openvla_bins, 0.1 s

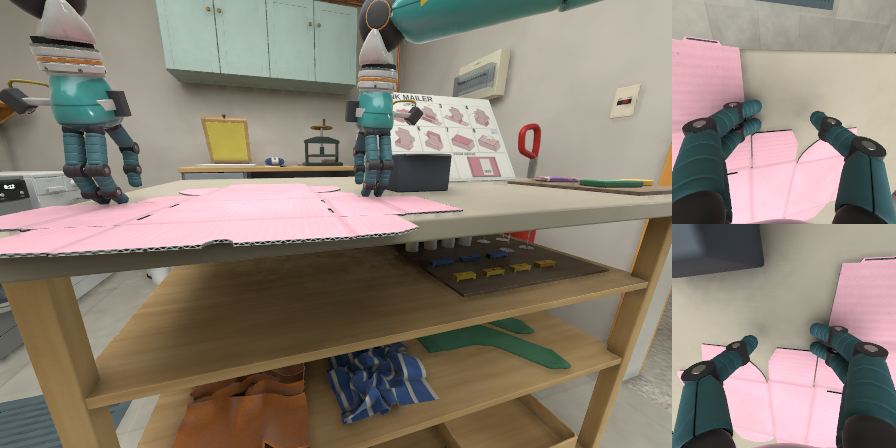R 55 -76 451, -6 90 43, 21 44 -88, 58, tips 0 -38 145, 12 36 146, -12 37 146. L -329 -57 377, -6 86 50, -23 -50 84, 54, tips 0 38 146, 12 -32 145, -12 -33 145. Base. Head -13 15. Camera 62, 0 -97 -25

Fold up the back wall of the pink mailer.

129 130 122 126 126 127 153 128 128 128 128 128 128 128 128 128 131 130 119 125 126 126 183 128 128 128 128 127 128 128 127 127 128 128 128 128 128
